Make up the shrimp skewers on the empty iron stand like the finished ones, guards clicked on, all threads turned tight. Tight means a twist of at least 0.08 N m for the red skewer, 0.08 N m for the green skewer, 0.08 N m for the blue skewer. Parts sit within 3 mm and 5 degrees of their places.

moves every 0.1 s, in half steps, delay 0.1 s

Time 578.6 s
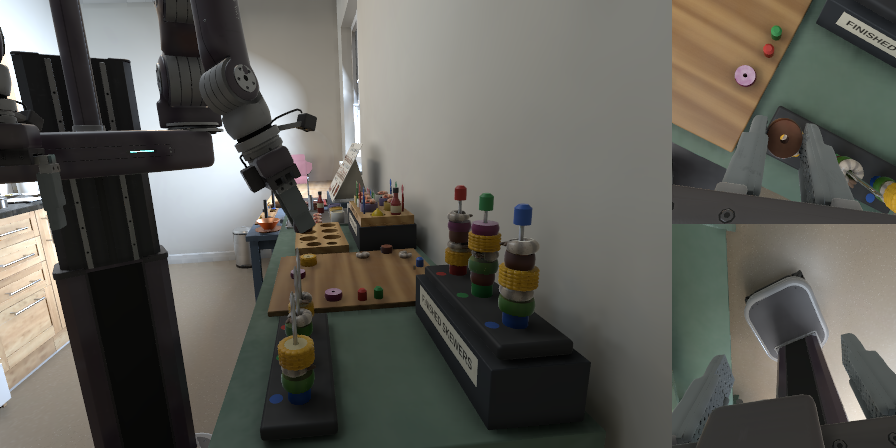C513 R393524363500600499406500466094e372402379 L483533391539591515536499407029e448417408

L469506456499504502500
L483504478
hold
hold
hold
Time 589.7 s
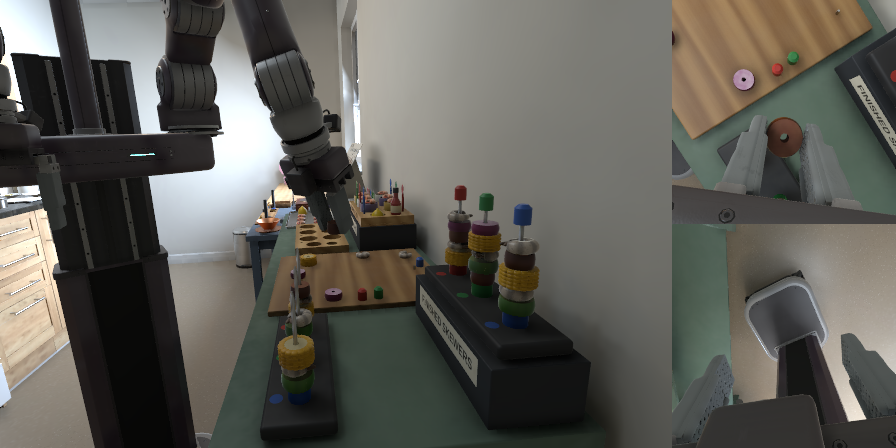C513 R393524363500600499406500466094e371403380 L497534390526591532577500436030e458426406

L463490391499534502500
L463496391500534500500
L461500390498534499500
L463504391497534501500
L463506394499534502500
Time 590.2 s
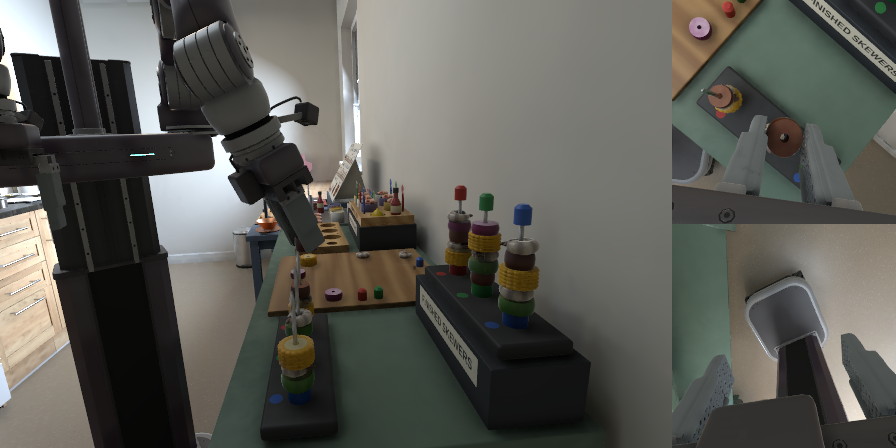C513 R393524363500600499406500466094e371403380 L487532362535591522554500416030e448430395

L465508402498532499500
L473508423498524499500
L481506448497516501500
L489504472497510501500
hold
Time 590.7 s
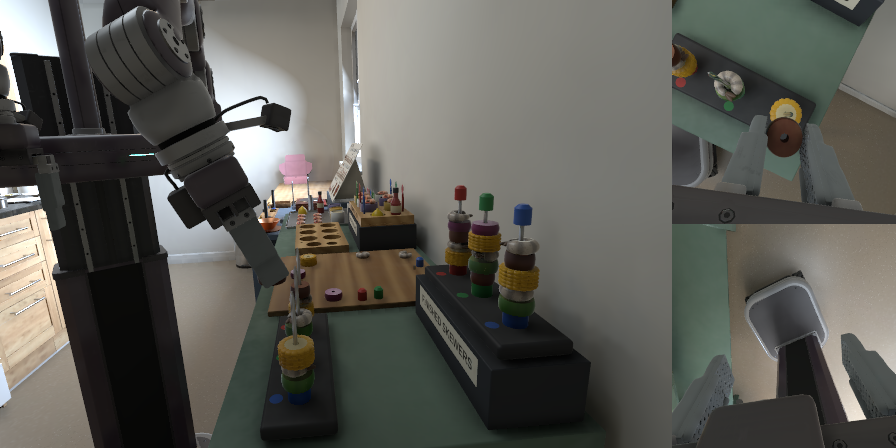C513 R393524362500600500406500466094e371403380 L479534341538591514534500406030e441440386

hold
hold
hold
hold
L502498504
hold
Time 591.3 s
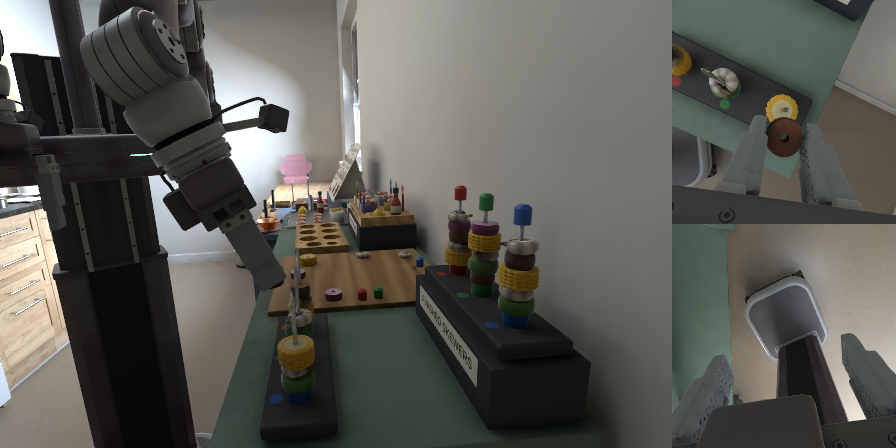C513 R393524363500600500406500466094e371403380 L480534341539591513534500406030e441440386

L501498503
hold
hold
L508498505
L516500508502498501500
L521502508
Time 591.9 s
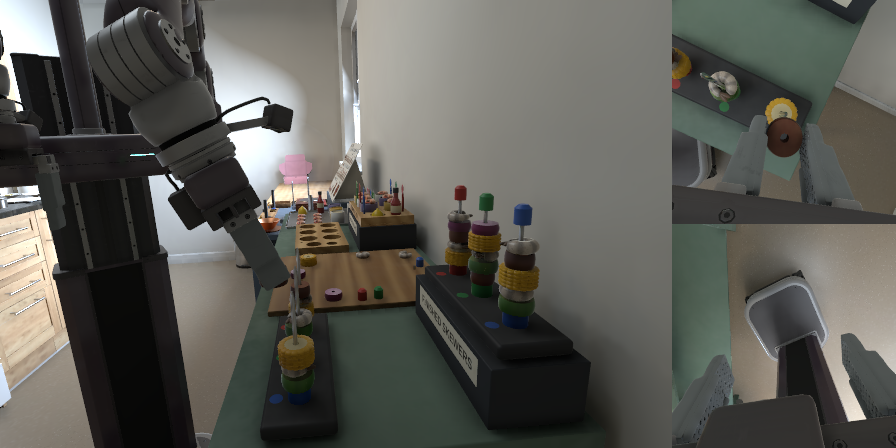C513 R393524363501600500406500466094e371403380 L481534342538591514534500406030e442441387

L521502508
L515504507
L506508506
L501510503
L499512502
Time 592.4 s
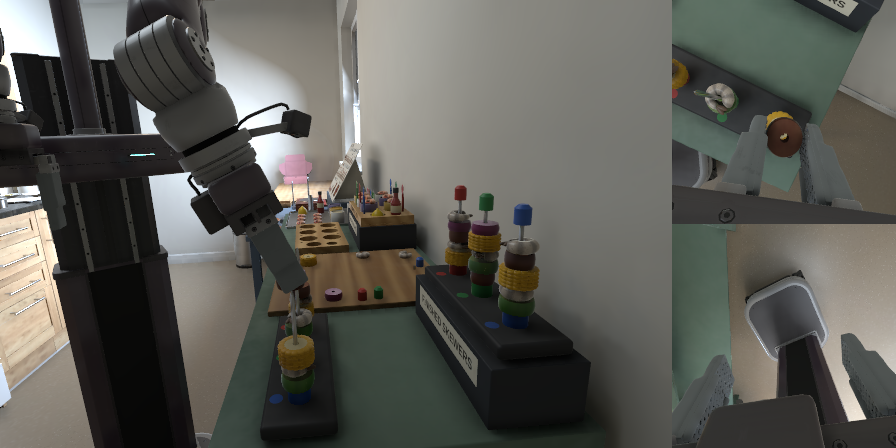C513 R393524363500600500406500466094e371403380 L485536343538591515534501406030e444442387

L499520502
L499528502
L499538502
L498546503
L498552503
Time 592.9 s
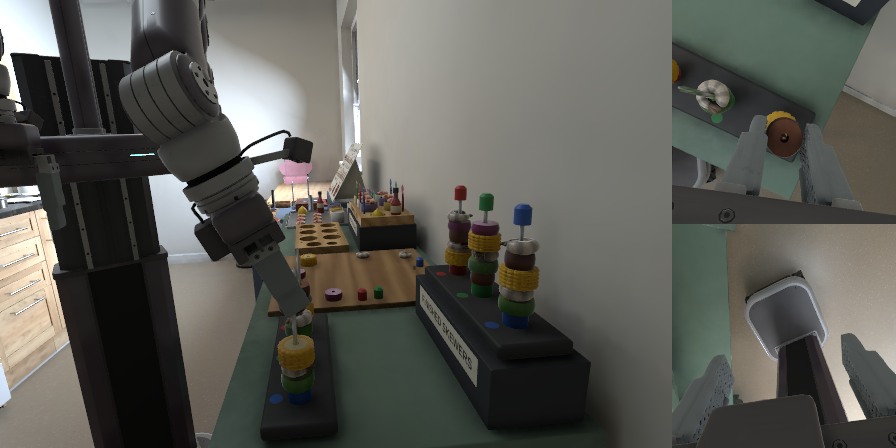C513 R393524363500600500406500466094e371403380 L485544343538591515534501406030e444447385

L499550502
L499536502
L499520502
hold
hold
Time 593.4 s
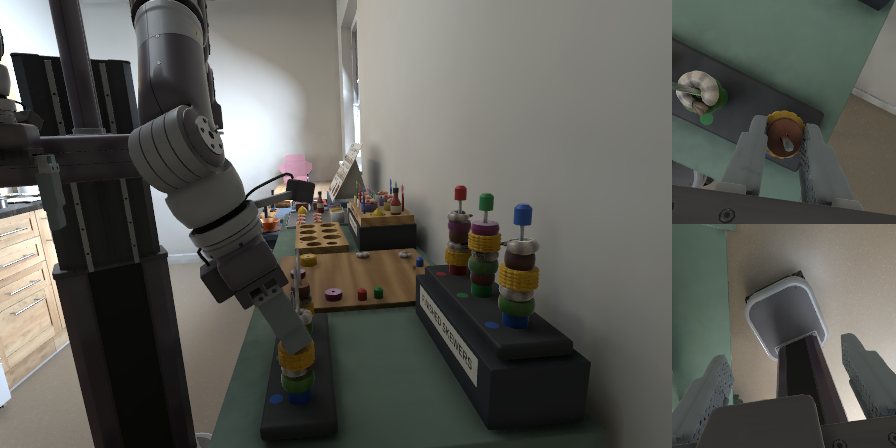C513 R393524363500600500406500466094e371403380 L485554343538591515534501406030e445456384

hold
L499500502499500502512
hold
hold
hold
